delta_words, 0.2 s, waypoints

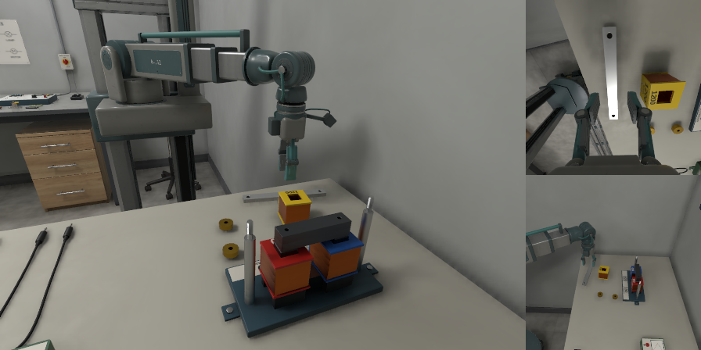R 64 270 609, 0 100 0, 20 0 -98, 46. Camera 349, 1 42 91, 100 -2 0

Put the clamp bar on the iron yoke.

R down 19 away 3 tipaway 0
